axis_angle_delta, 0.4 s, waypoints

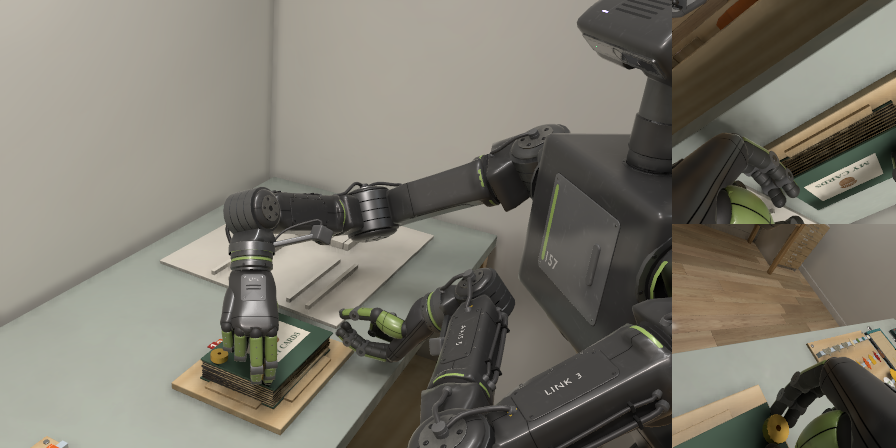R 494 -75 915, 1 4 -100, 5 100 4, 22, tips 14 29 124, 24 66 125, 7 64 125, -9 40 60, -21 39 55. L 359 -143 939, 82 -57 0, 6 10 99, 14, tips 15 -32 124, 24 -61 125, 6 -61 125, -10 -40 66, -22 -40 59. Base. Camera 567 738 1528, -18 -89 -42, -98 17 7

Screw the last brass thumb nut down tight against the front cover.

right position: 0.1 0.1 0.1; rotation: 0.00 -0.05 1.00 41.2; gripper: 1.9; thumb: 0.1 0.4 0.1; index: 0.0 0.1 0.1; middle: 0.0 0.0 0.1; ring: -0.1 0.0 0.6; little: 0.0 0.0 0.5
left position: 0.0 0.1 0.0; gripper: 1.4; thumb: 0.0 0.0 0.0; index: 0.0 0.0 0.0; middle: 0.0 0.0 -0.1; ring: 0.0 0.0 0.0; little: 0.0 0.0 0.0
base: 0.0 0.0 0.0
